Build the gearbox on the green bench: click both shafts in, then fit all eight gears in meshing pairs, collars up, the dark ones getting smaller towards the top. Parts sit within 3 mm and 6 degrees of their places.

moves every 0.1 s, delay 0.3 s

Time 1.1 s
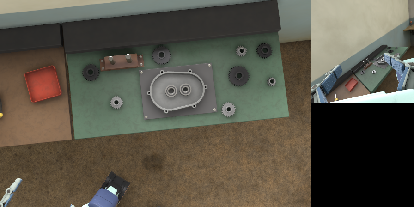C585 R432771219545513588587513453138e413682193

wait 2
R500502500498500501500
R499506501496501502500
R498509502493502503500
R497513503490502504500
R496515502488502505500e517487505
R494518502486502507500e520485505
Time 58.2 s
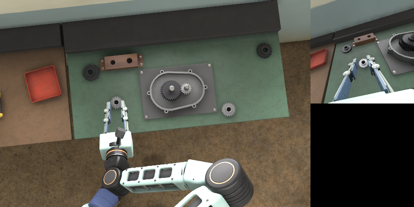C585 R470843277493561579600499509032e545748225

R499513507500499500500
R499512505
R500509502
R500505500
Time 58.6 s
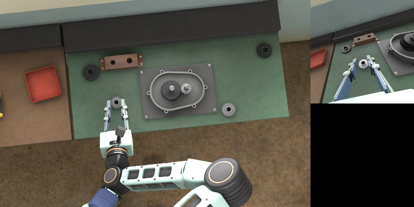C585 R470845278493560580600499509032e544751226

hold
hold
R500500500500500500468
hold
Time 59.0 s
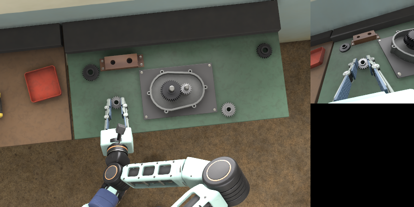C585 R469850280492560580599499510032e544753226

hold
hold
hold
hold
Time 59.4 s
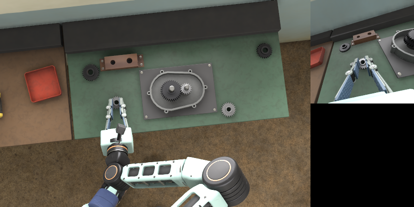C585 R469850280492560580599499510021e544753226

hold
hold
R500494500
R501487500
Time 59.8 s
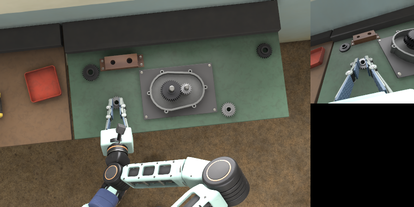C585 R469850280492560580599499510021e544753226

R504477502e504475499
R507468504e506466496
R515460509e508453489
R523458512e511446480
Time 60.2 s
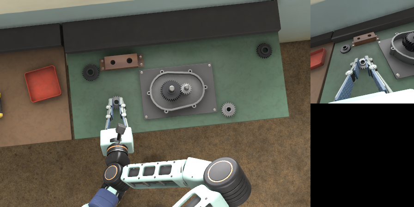C585 R470847280492560580599499510021e544751226

R530460512e512444471
R536464511e511447465
R543472510e510456460
R548480508e511466457
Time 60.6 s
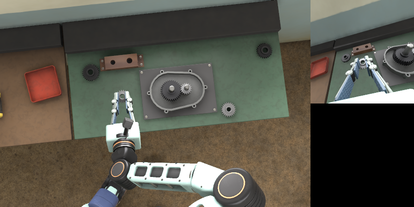C585 R478829284492560579599499510021e547732221

R551489505e513480455
R552496503e513491458
R553499502e512497460
R552500503e511500463
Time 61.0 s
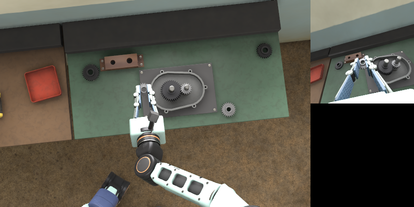C585 R494819287492560579599499510021e552712204

R545501505e509505471
R538503506501501500500e507508480
R524506504e506510489
R512509502e504510498
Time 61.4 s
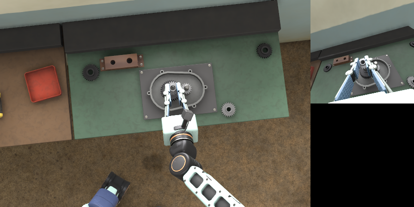C585 R519818288492560579599499510021e557710186

R504506501500501499500e502506501
Re500502502
hold
hold
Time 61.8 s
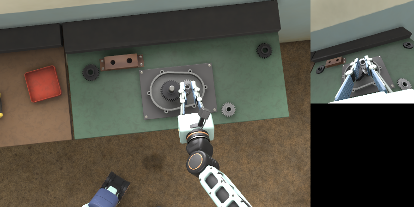C585 R528821289492560580600500510021e559714181

R500503500
R500507500500500501500
R500513500
R500517499
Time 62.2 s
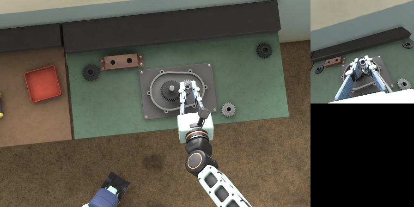C585 R528822289493560580600499509021e559714181

R500521499
R500522500
R500518499
R500511499
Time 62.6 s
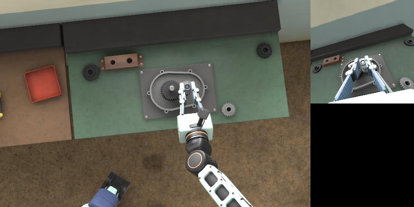C585 R528828289493560580600500509021e561720181

R500505500
hold
R500501499499500500500
hold
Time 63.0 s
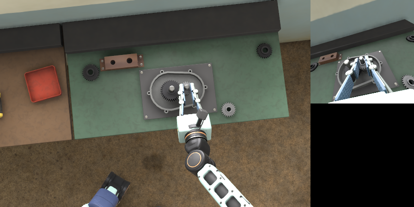C585 R528834289493560580600499509021e563728182

hold
R500502499499500500510
R500502499499500500508
hold
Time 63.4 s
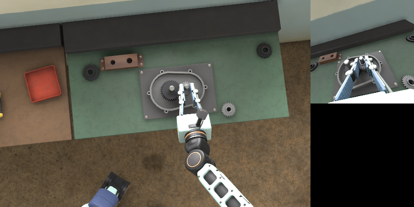C585 R528834289493560580600499509021e562727182

R500501500
hold
hold
R500497496
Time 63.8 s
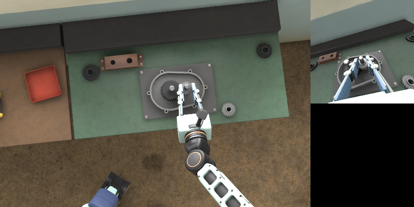C585 R528834289493560579600499509028e562727183

R501493490
R502485481e500485480
R500480473e498479474
R486483473501501500500e497481485
R470490477501503500511
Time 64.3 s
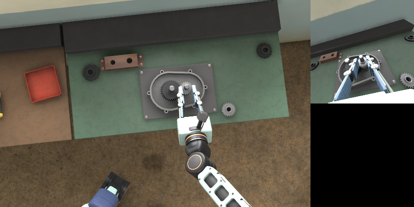C585 R528832286493561579600499509029e562725181

R456500490500504500500
R451509501500504500500
R449513508500504500500
R448513510500505501500
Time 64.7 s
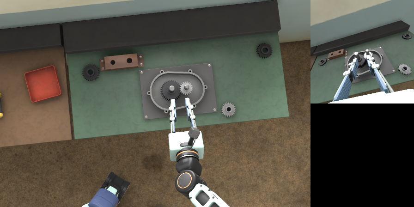C585 R520826276496560580600499506037e561718175

R448512512500505500500e485541558
R448512514501505500500e478543559
R450511516501505500500
R451511516500505500500
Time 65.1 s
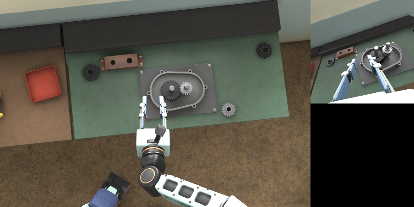C585 R498831280501559580600500499040e560730196

R450511518500504500500
R451511519501504500500
R453510521501505500500
R454511522500505500500
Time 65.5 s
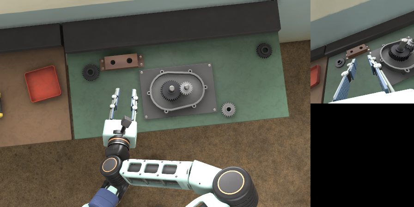C585 R475836287507559581600500492040e548749221

R459510522500503500500
R465508520501503501500
R477505515501502501500e473507513
R486503509e482497510
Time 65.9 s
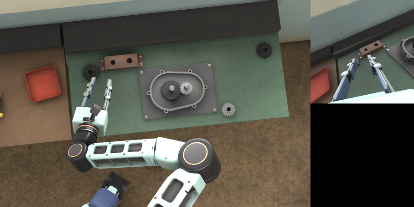C585 R455841297513558580599499485040e530764237

R494501504e491494506
R498500501
hold
R501499500500500500500
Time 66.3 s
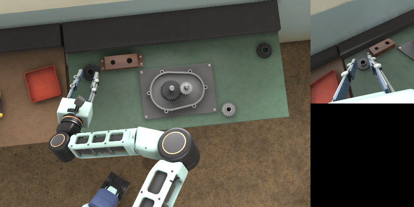C585 R446843303515558580598500482040e517768244

R501500501
R501503503
R501506505
R501511506
R501514507
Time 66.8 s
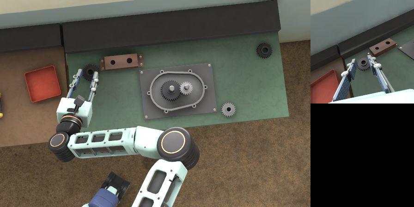C585 R446843303515558580598500482040e516768245

R501513505e496503501
R500509502500500500500e494497504
hold
R500501500
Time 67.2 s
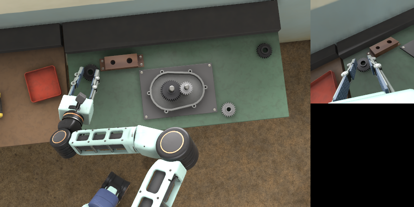C585 R447847306515558580598500482040e516769245

hold
R500500500500500500460
hold
hold
hold
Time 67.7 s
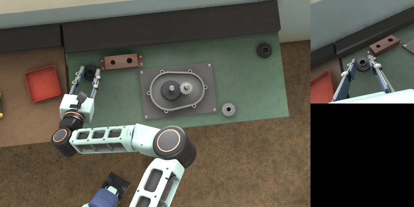C585 R447849306515557581598500482040e514769246

hold
hold
hold
hold
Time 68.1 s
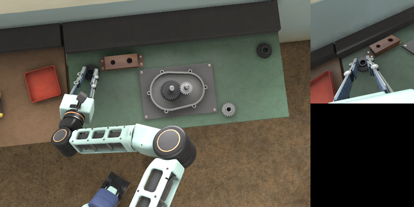C585 R447849306515557581598500482028e514769246

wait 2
R500495500
R500488500
R502475500
R504465499
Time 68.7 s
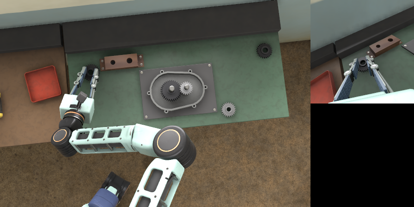C585 R447849306515557581598500482027e514769246

R512460497500499500500
R523461495501497500500
R535467492501496500500
R542475490500495500500
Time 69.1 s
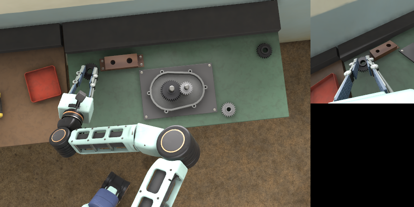C585 R448840306515558580598500482027e517763246

R547482489500495500500
R550488488500494500500
R549493488500494500500
R550495488500494499500
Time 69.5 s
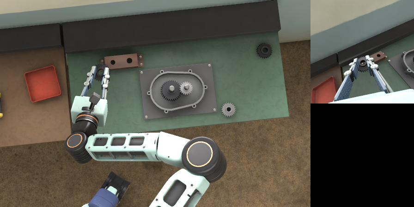C585 R461826303510558581599500488027e534749237

R551496489500495499500e530471447
R552497488500495500500e525473444
R550495488500494500500e519474444
R550493488501494500500e515477443
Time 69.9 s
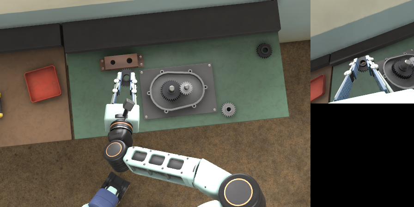C585 R483822297502558581600500498027e552736215

R545494489500495500500
R536496491500496499500
R523500495
R511505497
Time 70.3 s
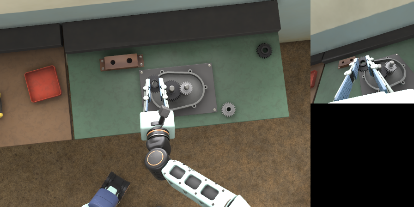C585 R505820291495558581600500507027e560724190

R504505499500500500500
hold
hold
hold
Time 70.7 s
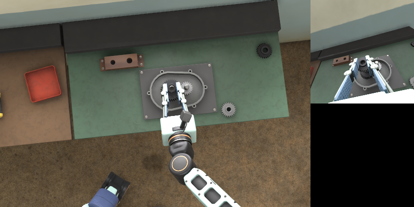C585 R515820288492558581599499511027e562722179

hold
R500503500500499501500
R500508501
R500515500501500500500
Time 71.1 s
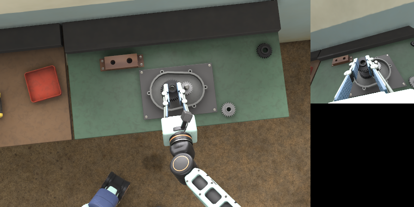C585 R516821288492558581599499511027e562723179

R499520500
R500522499
R500520499
R500514499
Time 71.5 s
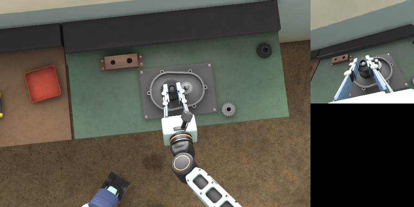C585 R516826288491558581599499511027e563727178

R500509499
R500504499
hold
hold
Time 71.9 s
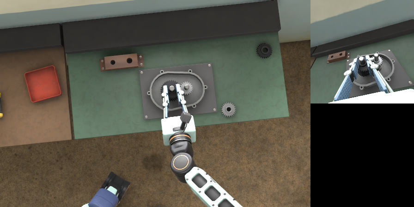C585 R516834288491558581599500511027e564737178

R500502499499500500510
R500502499499500500508
R500501500
hold
hold
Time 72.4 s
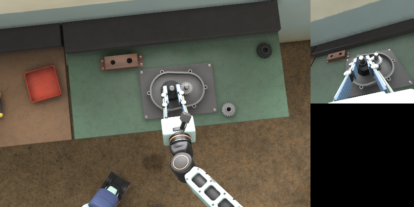C585 R516834288491558581599499511032e564737179

R500500500500500501497
hold
hold
hold
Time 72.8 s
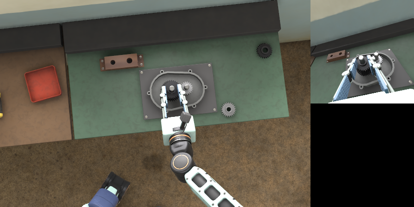C585 R516834288491558581599499511035e564737179

hold
R500497496
R501493490
R505487482
R510485476500502500500e500482474
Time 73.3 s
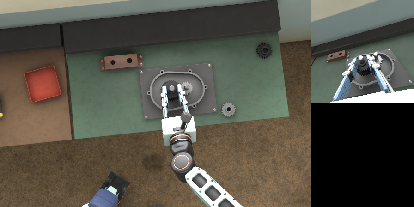C585 R516834288491558581599500511034e564737179

R522492477500508499500e500489474
R533503482500514500500e500502479
R539510488500517500500
R540514493500517500500
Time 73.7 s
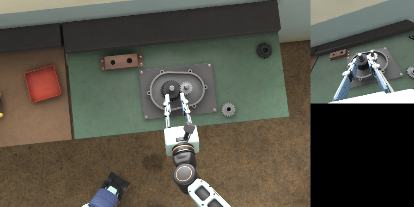C585 R518830280492558581599500510034e564732171

R540516495500517500500
R540516495500517500500
R539516495499517500500
R539516495499518500500
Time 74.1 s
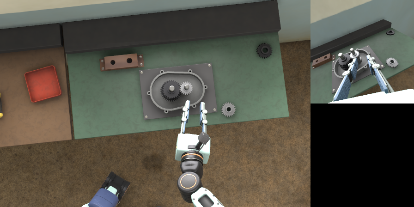C585 R535834274513558580599500484034e564735163

R535514495500516499500
R531512495500514499500
R523509496500510500500
R514505498500506500500
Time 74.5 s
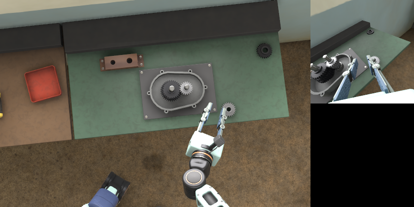C585 R552840272533558574592500460034e565742162

R507502499
R501501500500501500500
hold
hold
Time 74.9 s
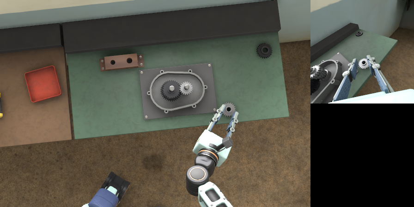C585 R561843270542558570586500448034e565747162

R500502502
R502505505
R503510506499500500500
R504513506e500506510
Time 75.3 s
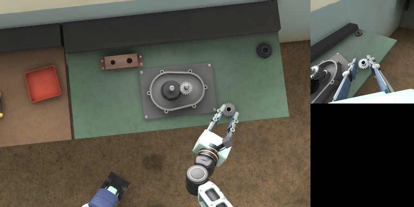C585 R561844270542558570585500448034e565748162

R502512504
R501508502
R500504500
hold
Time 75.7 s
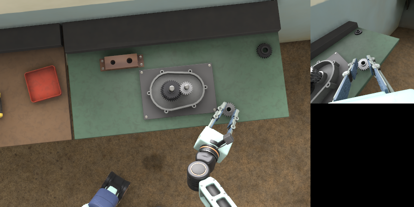C585 R563848273543559569585499448034e565750165

hold
R500500500500500500466
hold
hold
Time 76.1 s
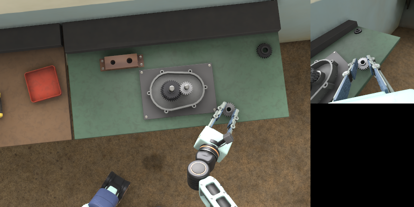C585 R563850273542559569585499448034e564752166

hold
hold
hold
hold
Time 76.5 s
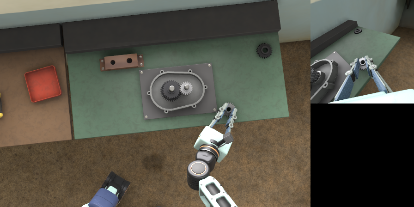C585 R563850273542559569585499448021e564752166

hold
R500494500
R499486500
R497474502500499500500
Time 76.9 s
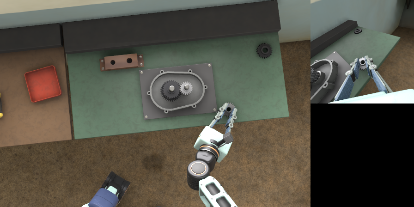C585 R563850273542559569585499448021e564752166

R494463503500497500500
R489454505500494500500
R483451507500491499500
R476456511501487499500
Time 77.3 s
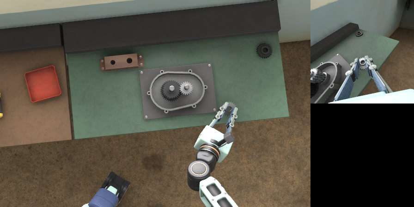C585 R562842273542559569586499449021e565747165

R470464514501484500500
R468479515500483500500
R466490516500482500500e497487509
R466496516501482500500
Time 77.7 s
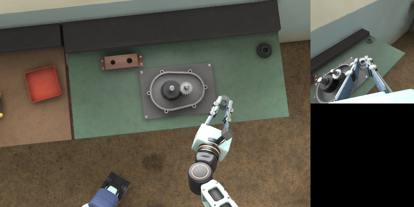C585 R553822277531559575593499463021e563728164

R466499515500482500500
R468501514500483500500
R471503513500484501500
R480506509500489501500
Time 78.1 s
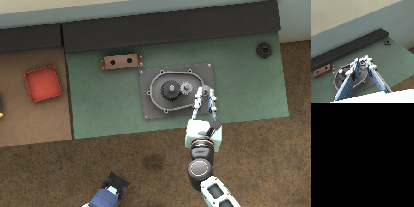C585 R539818284510559580599499489021e562721167

R491508504500495500500
R496506501
hold
hold
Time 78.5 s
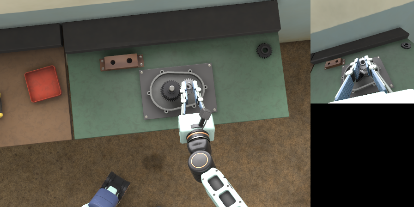C585 R529820289494559580600500507021e562723172

hold
R500504499
R500508499501500500500
R501514500
R501518500
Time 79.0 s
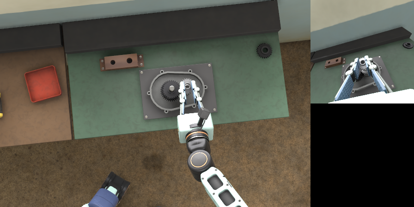C585 R528822289493559580600499509021e563724172

R500517499
R500512499
R500506500
R500502500
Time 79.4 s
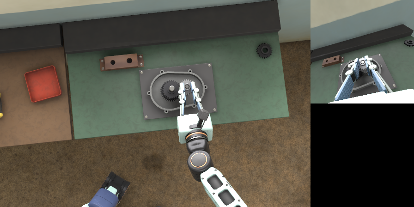C585 R528828289493558581600499509021e564731172

hold
hold
R500502500499500500510
R500502500499500500508
hold
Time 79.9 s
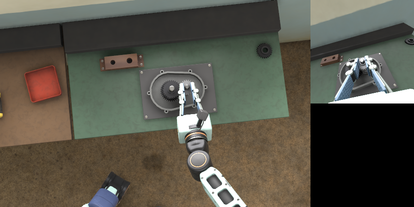C585 R528830289493558581600499509021e564735172

hold
hold
hold
R500498495
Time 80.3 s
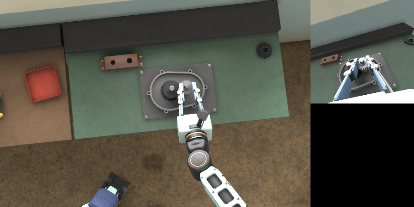C585 R528830289493559581600499509029e564734172

R501494490
R504486483
R510483480501502500500
R524491493501506500500
R537502510501510500511e500503502
